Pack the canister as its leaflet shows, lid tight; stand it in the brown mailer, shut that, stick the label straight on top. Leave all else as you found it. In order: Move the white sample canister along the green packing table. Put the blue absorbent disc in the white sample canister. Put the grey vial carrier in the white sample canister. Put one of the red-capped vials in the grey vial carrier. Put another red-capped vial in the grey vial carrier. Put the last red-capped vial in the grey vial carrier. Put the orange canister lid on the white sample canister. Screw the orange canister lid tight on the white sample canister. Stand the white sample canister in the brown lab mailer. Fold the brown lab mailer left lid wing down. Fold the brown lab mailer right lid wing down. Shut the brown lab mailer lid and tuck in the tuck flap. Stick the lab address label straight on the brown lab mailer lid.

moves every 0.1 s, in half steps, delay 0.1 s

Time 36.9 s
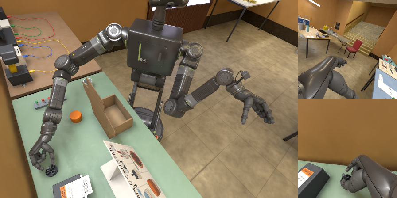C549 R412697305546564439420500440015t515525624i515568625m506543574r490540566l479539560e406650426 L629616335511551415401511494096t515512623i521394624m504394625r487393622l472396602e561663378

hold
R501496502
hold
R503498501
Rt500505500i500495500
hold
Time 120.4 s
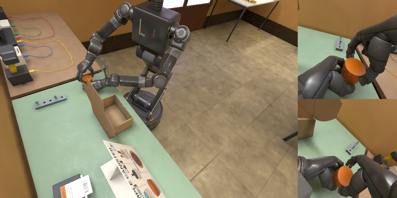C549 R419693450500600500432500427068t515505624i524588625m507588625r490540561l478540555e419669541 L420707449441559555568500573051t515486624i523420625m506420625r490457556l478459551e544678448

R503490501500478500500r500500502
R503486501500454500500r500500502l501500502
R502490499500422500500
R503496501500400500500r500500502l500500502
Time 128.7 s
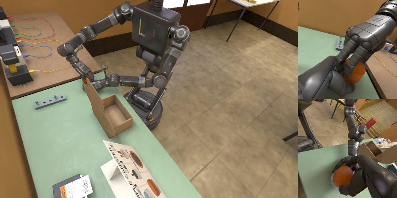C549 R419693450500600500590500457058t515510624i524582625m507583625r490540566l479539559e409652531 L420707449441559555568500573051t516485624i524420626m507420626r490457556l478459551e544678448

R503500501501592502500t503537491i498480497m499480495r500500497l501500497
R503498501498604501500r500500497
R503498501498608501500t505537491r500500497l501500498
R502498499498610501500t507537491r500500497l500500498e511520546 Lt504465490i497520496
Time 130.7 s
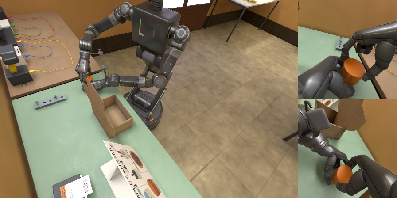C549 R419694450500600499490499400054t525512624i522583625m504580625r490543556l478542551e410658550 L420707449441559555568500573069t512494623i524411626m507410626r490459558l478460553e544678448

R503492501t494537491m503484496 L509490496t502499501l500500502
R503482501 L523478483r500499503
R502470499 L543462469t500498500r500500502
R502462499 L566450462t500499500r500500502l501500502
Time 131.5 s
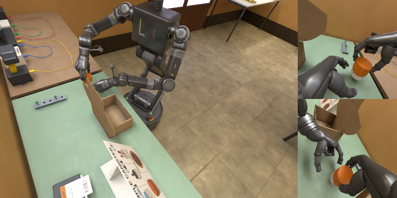C549 R420686449500600500490500401055t516512625i525582625m505582625r490543556l478542551e409656548 L437696442441559555568500573073t515497625i523410626m506409625r490460566l479460558e561678441

R540472472501508502500 L612460503496500495500e598490487
R543472469501508502500 L610456495497500493500l500501501e595478482
R545470468500510500500t500537491i496479497m501481495 L606452485494498492500e593466476
R545472468500510500500 L603448474494498492500
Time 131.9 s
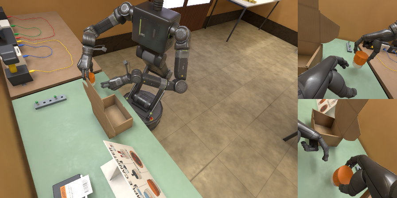C549 R427681444500600500484500401055t516512625i525582625m505582625r490543556l478542551e410657539 L459689443442563552567500574073t515497625i523410626m506409625r490460566l478461559e581677439

R543472469500508500500 L597446461493498490500
R541472470498508501500 L586444448492498488500
R541474470498508501500 L574440436490498487500
R543474469500510500500 L562436424489496485500
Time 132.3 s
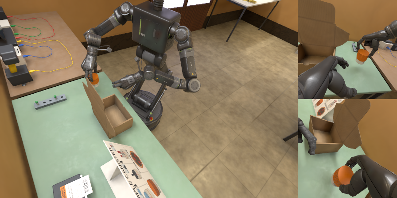C549 R436676438500600500478500402055t514511624i524582625m505582625r490543556l478542551e414658528 L478679435446569548566499575073t515497625i523410626m506409625r490460566l478461560e597667433

R541474470500510500500 L550436419489496485500
R541472470500508500500 L540436411488496484500
R541472470500508500500 L529440407487496482500
R541472470500508500500 L517440406484494481500
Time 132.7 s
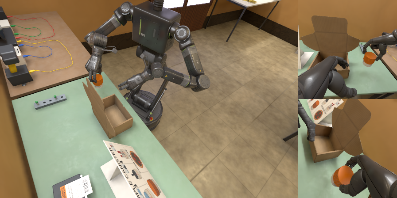C549 R444671431500600500472500404055t514511624i524582625m505582625r490543556l478542551e418658517 L490667419452578541563499577073t515497625i523410626m506409625r490460566l478461560e604653425

R542472471500508500500 L510440405483494479500
R540470472498508501500 L505440403481494478500
R540472472500510500500t503537491 L500442402481492478500
R536472474500508500500 L496446402480492476500
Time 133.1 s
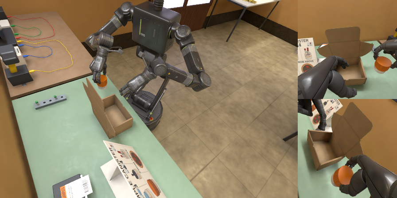C549 R452666425500600500467500406055t514511624i524582625m505582625r490543556l478542551e423656506 L493656399462588530560498580073t515497625i523410626m506409625r490460566l478461560e598644417

R534474478500506500500 L492446409480492476500
R525480484498506501500e511478471 L491454420481494478500
R517486490e501478479 L493466443485494483500
L495480471
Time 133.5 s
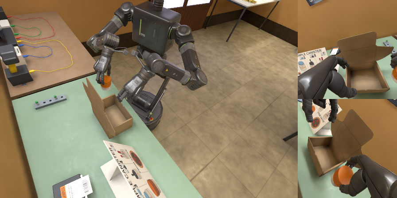C549 R459661420499600500462500408055t514511624i524582625m505582625r490543556l478542551e428652498 L493646379476595517556500583073t515497625i523410626m506409625r490460566l478461560e586635411

R503494501499500498500
hold
hold
hold
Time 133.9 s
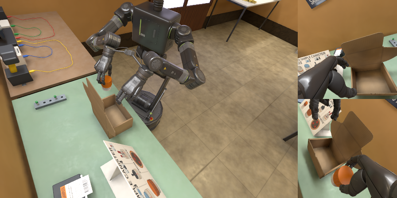C549 R460660419500600500461500408055t514511624i524582625m505582625r490543556l478542551e428650497 L492644375479597514555500584073t515497625i523410626m506409625r490460566l478461560e583633410

hold
R497498504t504537491i496479496m502481495 L498498505
R494498505 L496498506
hold
L497498504
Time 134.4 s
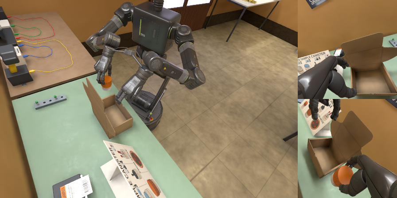C549 R460660419500600500461500408055t515511625i524582625m506582625r490543556l478542551e428651497 L492644375479597513555500584073t515497625i523410626m506409625r490460566l478461560e583633410

hold
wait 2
B500502499
B500509495
B501518489
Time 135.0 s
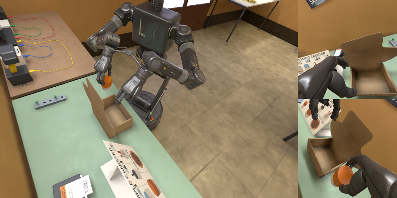C549 R459660419500600500461500408055t515511625i524582625m506582625r490543556l478542551e428651497 L492644375479597513555500584073t515497625i523410626m506409625r490460566l478461560e583633409

B502528482
L507500497500500500500 B503537477
B503546472
B504553469
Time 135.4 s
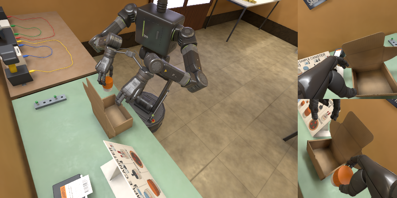C549 R463660416500600500457500410055t515511625i524582625m506582625r490543556l478542551e435651495 L493644371480597514558500581073t515497625i523410626m506409625r490460566l478461560e586633401

B504557466
B505561463
R501498502 B505563461
B505563461
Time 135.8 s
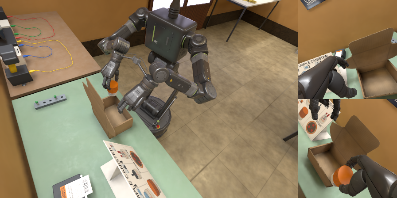C549 R472660408500600500448500415055t515511625i524582625m506582625r490543556l478542551e451651490 L497644360482597516566500575073t515497625i523410626m506409625r490460566l478461560e592633381

B505561463
B505560464
B505556466
B504549469
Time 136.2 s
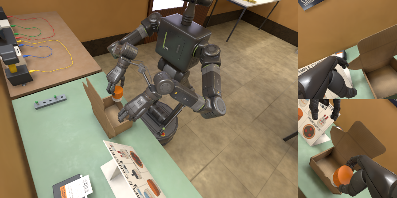C549 R480660398500600500439500421055t515511625i524582625m506582625r490543556l478542551e468651482 L500644348483597518574500567073t515497625i523410626m506409625r490460566l478461560e597633358

B503542474
B502534479
B502525485
B501514492
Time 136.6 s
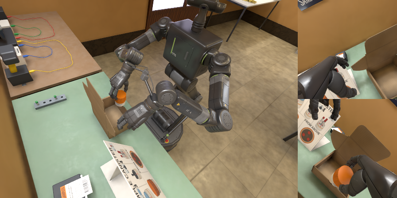C549 R485660391500600500433500426055t515511625i524582625m506582625r490543556l478542551e480651476 L501644339485597519579500561073t515497625i523410626m506409625r490460566l478461560e598633342

hold
hold
B500500500
hold
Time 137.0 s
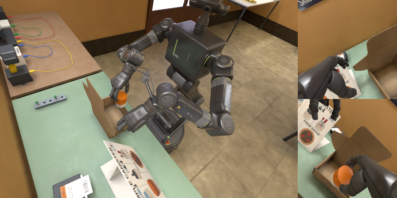C549 R485660390500600500432500427055t515511625i524582625m506582625r490543556l478542551e482651475 L501644338485597519580500560073t515497625i523410626m506409625r490460566l478461560e598633339

hold
hold
hold
hold
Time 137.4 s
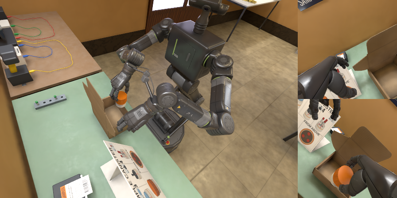C549 R486660389500600500432500427055t515511625i524582625m506582625r490543556l478542551e482651474 L501644338485597520580500560073t515497625i523410626m506409625r490460566l478461560e598633339

R497498504500502500500
R492498497500516500500e493482494
R485500492500530500500e485462487
R479500488500540500500e483450484
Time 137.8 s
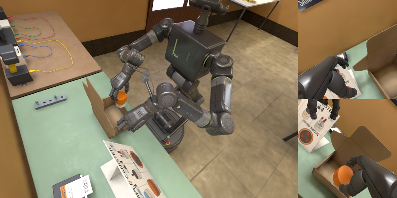C549 R485661389500600500429500429055t515511625i524582625m506582625r490543556l478542551e482650473 L501644338485597519580500560073t515497625i523410626m506409625r490460566l478461560e598633339

R477500489500540500500e486450480
R479498488500540500500e491448476
R477500489500542500500e493448475
R477500489498542501500e496448473
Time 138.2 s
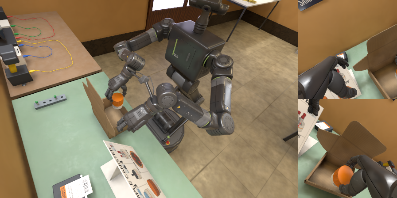C549 R480661386500600501413500451055t515511625i524582625m506582625r490543556l478542551e479640470 L501644338485597520580500560073t515497625i523410626m506409625r490460566l478461560e598633339

R476500487498542501500e500448471
R479500488500540500500e506450466
R479500488500540500500e510450464
R477506489500542500500e512454465
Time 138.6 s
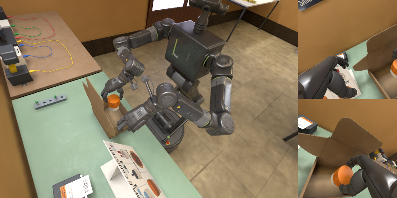C549 R476662383500600500402500478055t515511625i524582625m506582625r490543556l478542551e479629464 L501644338485597519580500560073t515497625i523410626m506409625r490460566l478461560e598633339

R477516489500540500500e517464466
R483544492500530500500e518494472
R489572496500520500500e518526483
R496600500500510500500e516550492
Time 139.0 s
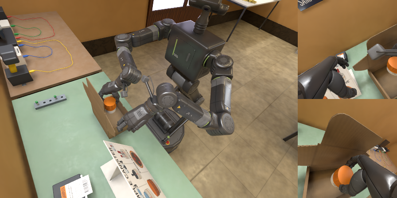C549 R472666380500600500400500504055t515511625i524582625m506582625r490543556l478542551e482623457 L501644338485597519580500560073t515497625i523410626m506409625r490460566l478461560e598633339

R498604501e516554497
R501590502e514548502
R502566504e512534501
R502544504
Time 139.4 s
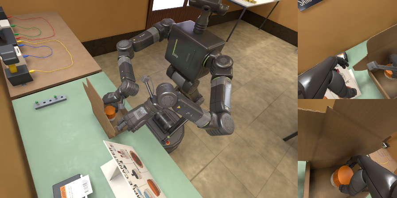C549 R471686380500600501400500509055t515511625i524582625m506582625r490543556l478542551e485633456 L501644338485597519580500560073t515497625i523410626m506409625r490460566l478461560e598633339

R502530504
R501514502
R501504502
hold
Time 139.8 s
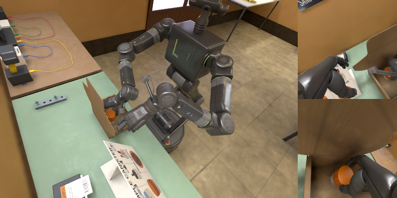C549 R471693380500600500400500509056t515511624i524581625m506582625r490543556l478542551e486636456 L501644338485597519580500560073t515497625i523410626m506409625r490460566l478461560e598633339

hold
Rt501520498i497489499m501491499 Lt500495500i500504500m500506500
Rt500501500i500500501m500499500 Lt500489500i500509500m500511500
Rt500499500i500501500m500501500 Lt500489500i500510500m500512500
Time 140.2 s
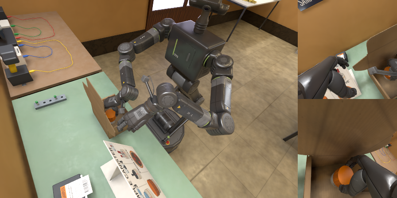C549 R471693380500600500400500509056t515510625i524582625m506582626r490543556l478542551e486636456 L501644338485597519580500560068t515495625i523412626m506412625r490460566l478461560e598633339

Rt500499500i500502500m500502500 Lt500489500i500510500m500512500
Rt500499500i500502500m500502500 Lt500490500i500510500m500505500
Rt500498500i500502500m500503500 Lt500498500i500505500m500505500
Rt500492500i500508500m501508500r500500503l500499503 Lt500498500i500505500m500503500
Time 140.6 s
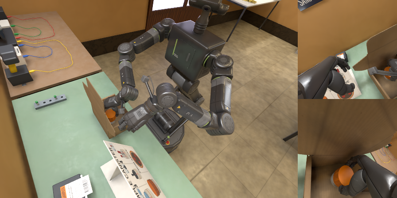C549 R471693380500600501400500509062t515508625i524585626m506584626r490543556l478542551e486636456 L501644338485597520580500560042t515481625i523425626m506425625r490460566l478461560e598633339

R502498504i499508500m501509500r500499503 Li500503499m500502499
Rt500495500i499505500m500506500r500498507l501498506 Lt500491499i500506499m500504499r500500499l501499499
Rt500499500m500501500r500499504l501499503 Lt500499500i500501500m500501500r500500501l501500500
R499482503t500501500 L499498503t500494499i500502500m500503500r500500499l500500499
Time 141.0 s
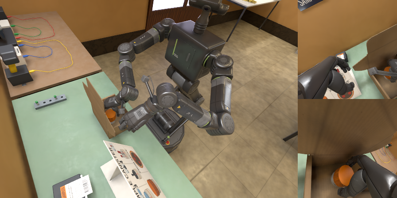C549 R471694380500600501400500509076t515501625i524592626m506593626r490541561l478540555e486637456 L501644338485597519580500560034t515478624i523430625m506428625r490460565l479461559e598633339

R499452503r500500502l500500502 L495498503t500502500i500497500m500499500r500500501l500500501
R501422506 L490498502i500498500m500499500
R501408513r500500502 L486498504
R506406531r500500502l500500502e473456522 L485498505
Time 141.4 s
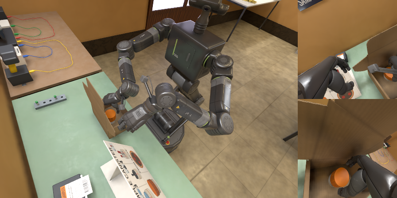C549 R471684381500600500400500509075t515502625i523592626m506592626r490541563l478540558e485633457 L500644337485597520580500560035t515478624i523428625m506428625r490460566l479461560e597633339

R511408557r500500502e461446538 L484498503
R512410576497498499500e448424562 L482498504
R507416585493492499500r500499501e446414578 L478500506
R492424581487484495500e449420597 L476500505
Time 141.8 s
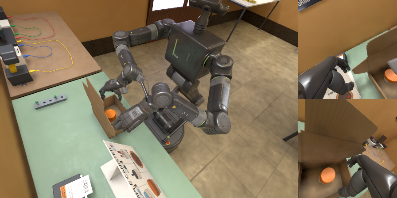C549 R473666391500600499400500507075t515502625i523592626m506592626r490541565l478540559e477622464 L496645338485597520580500560036t515479624i523428625m506428625r490460566l479461560e594633340

R470432572481476493500e454448614 L477498502
R448444558478470491500e463476623 L475500503
R432452543476468491500e474500618 L475498503
R423460534474468492500e483516614 L475500503
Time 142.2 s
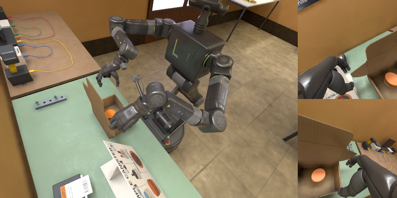C549 R466653403505599486401504490075t515502625i523592626m506592626r490540566l478540559e468611486 L491645338485597520580500560036t515479624i523428625m506428625r490460566l479461560e590632341

R420468527474468492500 L477500502
R417470521472468493500 L477498502
R417478517474468492500 L481500502500498500500
R419484512472470493500 L483500501
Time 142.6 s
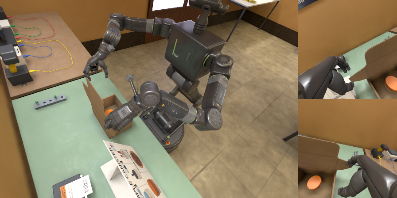C549 R450647408516594471406506468075t515502625i523592626m506592626r490540566l478540559e465614506 L486645338485597520580500560036t515479624i523428625m506428625r490460566l479461560e585632342

R419490507472470493500 L486500502
R425502500472470493500 L487500501
R436514490475470494500 L492500502
R459520488480476496500 L495500503
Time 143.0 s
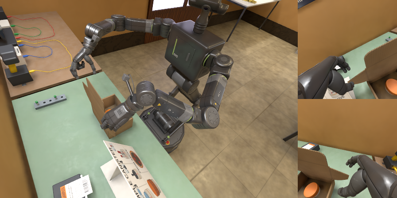C549 R435646408528587459415503448075t515502625i523592626m506592626r490540566l478540559e466619515 L483646338485597519579500561036t515479624i523428625m506428625r490460566l479461560e582631344

R483512492
hold
R504496500
L504498500
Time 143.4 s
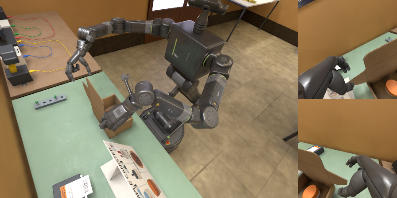C549 R431648406533584456419500441075t515502625i523592626m506592626r490540566l478540559e466623513 L482646339485597519579500561036t515479624i523428625m506428625r490460566l479461560e581631344

hold
hold
R504498498 L502498499
R505498497 L504498498
hold
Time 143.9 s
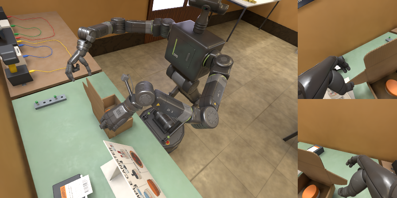C549 R431648406533584456419501441075t515502625i523592626m506592626r490540566l478540559e466623513 L482646338485597519579500561036t515479624i523428625m506428625r490460566l479461560e582631344

L504498498
hold
hold
R507512492t500501500m500498500 L498516505t500498500i500502500m500502500
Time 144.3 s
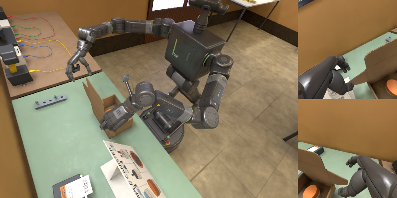C549 R431648406533584456419501441075t515502625i523592626m506592626r490540566l478540559e466623513 L482646338485597519579500561036t515479624i523428625m506428625r490460566l479461560e582631344

R513528485498502501500t500507500i500494500m500492500 L495532509500498500500t500497500i500501500m500501500
R516536482t500511500i500490500m500488500 L494542510t501486498i500507499m500506499r500500498l500500498
R514532482t500511500i500490500m500488500 L495538509t500496500i500504500m500503500r500500499l500500499
R515530484500502500500t500510500i500490500m500488500e499506489 L495536509t501491498i500505499m500505499r500500499
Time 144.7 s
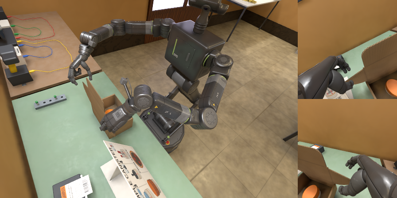C549 R433654403532584455419500442059t515509625i523584626m506583626r490540566l478540559e467625512 L481652339485597519579500561025t515471624i523432625m506431625r490460566l479461559e582634345

R515528484t500510500i500489500m500487500 L497534508t499504501i500500501m500500501r500500501l500500501
R509516491t500509500i500488500m500494500 L500522504
Rt500510500i500494500m500494500
R503498501t500503500i500494500 L503498501498498501500
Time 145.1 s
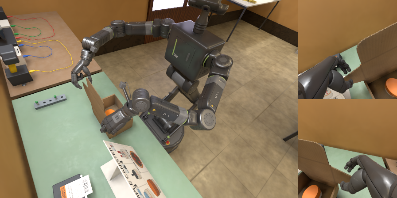C549 R435659400532584455418500442035t515521625i523571626m506571626r490540566l478540559e467626510 L480658340485597519579500561025t515473624i524433626m506433625r490460566l478461560e582638346

Rt500504500
Rt500503499i500496499m500497499l501500500
Rt500502500i500499500m500499500
Rt500501500
Ri500501500m500501500
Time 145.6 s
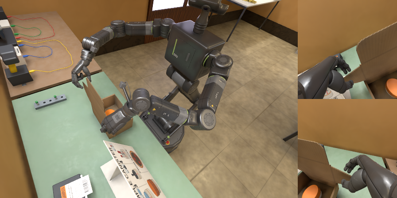C549 R435659400532584455418500442026t515526625i523567626m506567626r490540566l479540559e467626510 L480658340485597518578500562026t515474624i523433626m506433625r490460566l478461560e582638346

L503496501
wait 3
Rt500504500i500497500m500497500 Lt500497500i500504500m500503500
Rt500506500i500495500m500495500 Lt500495500i500507500m500505500
Rm500495500 Lm500505500
Rt500505500i500495500m500495500 Lt500496500i500507499m500505500
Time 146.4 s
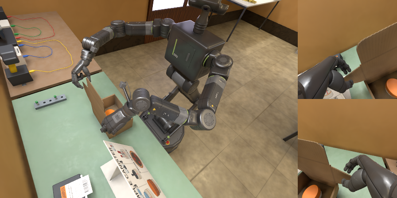C549 R435659400532584455418500442021t515529625i523565625m506565625r490540566l479540559e467626510 L480658340485597518578500562021t515471624i524436626m506435625r490460566l478461560e582638346

Rt500505500i500495500m500495500 Lt500496500i500507499m500505500
Rt500505500i500495500m500495500 Lt500496500i500506500m500505500
Rt500505500i500495500m500495500 Lt500496500i500505500m500506500
Rt500505500i500495500m500495500 Lt500496500i500505500m500506500
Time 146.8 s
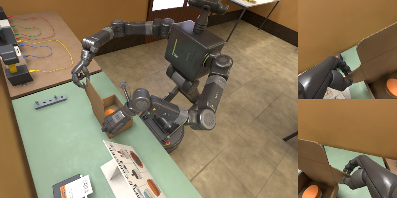C549 R435659400532584455418500442009t515535625i523559625m506559625r490540566l479540559e467626510 L480658340485597518578500562009t515466624i524444625m506441626r490460566l478461560e582638346

Rt500505500i500495500m500495500 Lt500496500i500504500m500506500
Rt500505500i500494500m500495500 Lt500495500m500505500
Rt500504498i500498499m500498499 Lt500499499m500501499
Rt501511496i499496498m500496497r500501498l500500498 Lt501493498i499505498m500503498r500500499l501500499
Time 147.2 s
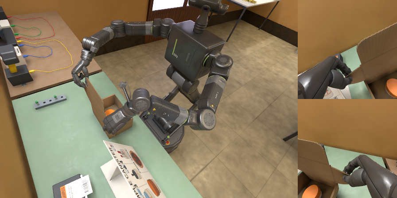C549 R435659400532584455418500442001t515538625i524554626m506554626r490540566l479540559e467626510 L480658340485597518578500562001t515463625i524448626m506447626r490460566l478461560e582638346

Rt502517492i498494496m499493495r500500497 Lt501486495i498507497m499506496r500500497l501500497
Rt502517493i498493497l500500497 Lt502482493i498509496m499508496
R504496503500502500500t502517494i498492497m499492496r500500497 L504496503500498500500m499507496r500500497
R510496506501514502500r500500497l501501498 L510496506504486503500i497509496m499508496r500500497l501500498
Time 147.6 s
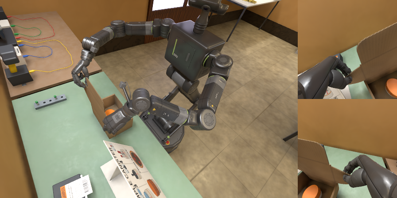C549 R435659400532584455418500442000t515540624i523553625m506554625r490540563l479540557e467627510 L480658340485597519578500562000t515462624i524449626m506448625r490460564l479461557e582638346

R516498510501528502500l501501498 L514496511504472505500l501500498
R521498512500538500500r500500497l501501498 L517498512505462506500r500500497l501500498
R521498512499540498500 L518498514506460508500r500500497l500500498
R521498508500540500500m499491496r500501497l500500498 L516498515508460507500
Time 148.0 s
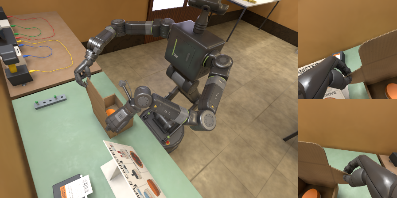C549 R437659402524584451410500456000t515541624i523553625m506554625r490540560l479541554e467626513 L482658342479596518567501574000t514462624i523449625m505448625r490460561l479461555e583640346

R522498505500538500500 L514498516506460508500i499508497r500499497l500500498e498508505
R526498503500538500500m499490495l500500498 L512498516506460508500
R528498502499538498500 L512500521504460509500
R529498500499538498500m500489494r499501499l500501499 L509498524504462509500i498506498r499499499l500499499
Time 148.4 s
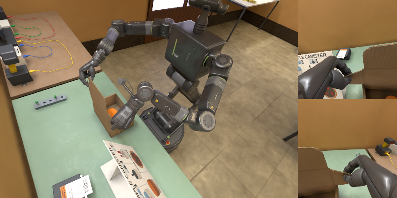C549 R440659403510584446402500482000t513541624i523552625m505556626r490541558l479541552e467627513 L484658344469594514544501590000t513462624i524451625m505447625r490459558l479461553e584642347

R530498497499538498500e498504459 L507498528505462511500
R532498494500536500500e498502454 L506500531504466514500
R533498491500530500500t505515494r500501499 L504500531504470514500t506484494i497508496m500510495r500499499l500499499
R534498488500524500500 L502500532502474514500
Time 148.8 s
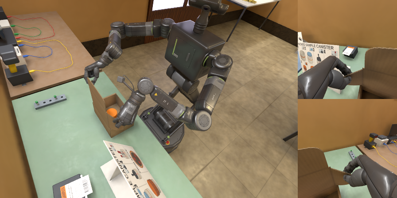C549 R444659404495584445400500508000t514541624i523553625m506555625r490542557l478542551e467628507 L486658348459591507519501598000t513461623i524449626m505447625r490459557l479460552e581646349

R533500486501518497500 L500500533502480514500
R533500485501514497500t502515494i498490496m500492496r500501499l500500499 L498500534502486514500
R530498484500510500500 L496500533502490514500t504484494i498511495m500507497r500499499l500499500
R529500482500506500500 L492500530501494511500
